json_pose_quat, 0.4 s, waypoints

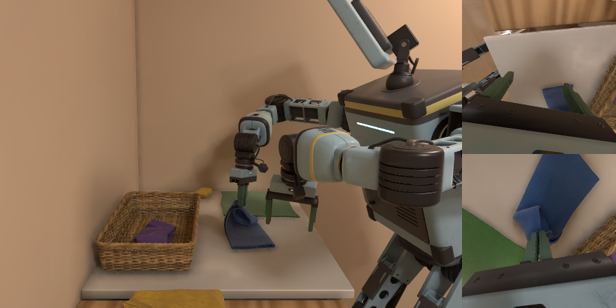R 443 -281 883, 8 14 -99, 71 69 15, 4. L 412 60 952, -4 -17 -98, 88 -48 5, 98. Base. Camera 790 909 1337, -24 -94 -22, -97 24 3
{"right": {"position": [0.443, -0.281, 0.883], "rotation": [0.009, 0.388, 0.918, 0.078], "gripper": 0.004}, "left": {"position": [0.412, 0.060, 0.952], "rotation": [0.062, 0.858, 0.507, -0.060], "gripper": 0.098}, "base": [0.000, 0.000, 0.000]}

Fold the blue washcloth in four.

{"right": {"position": [0.441, -0.298, 0.852], "rotation": [0.013, 0.340, 0.938, 0.066], "gripper": 0.000}}
